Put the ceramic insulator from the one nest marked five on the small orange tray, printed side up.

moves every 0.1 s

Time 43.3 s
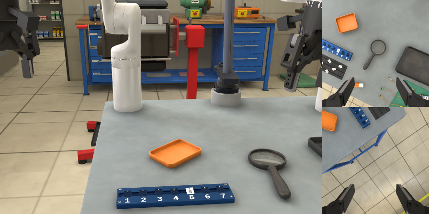C520 R427543401503599488450491414085e465425465 L570546398490599503587507549086e623430449

hold
L498500499500496502500
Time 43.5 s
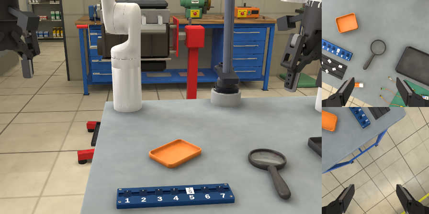C520 R427543401503599488450491414085e465425465 L569546398490599503586507550086e623430449

L494500498499490505500
L490500497498485509500
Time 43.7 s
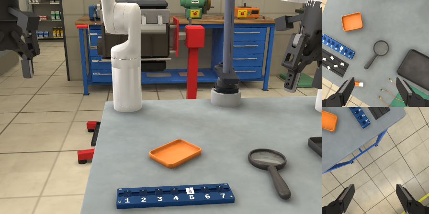C520 R427543401504599488450491414085e465425465 L568546398485599501581512558086e623430450

L487500497497481511500
L486500496497478512500
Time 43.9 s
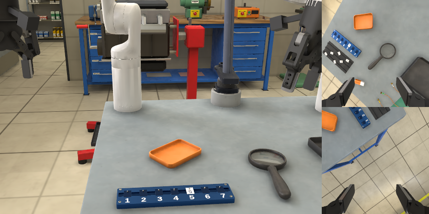C520 R427543401504599488450491414085e465425465 L565546397477597496570520569086e625428452

L485501495497476514500
L486501495497476514500
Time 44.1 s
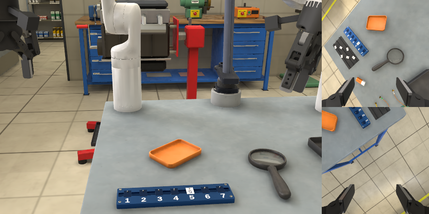C520 R427543401504599488450491414085e465425465 L561547396469594489553527580086e626427455

L486501496497477513500
L486501495497478513500
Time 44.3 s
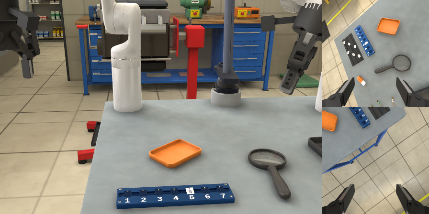C520 R427543401504599488450491414085e465425465 L558547395462591481536533587086e627426458

L486502496497478513500
L486502496497478512500
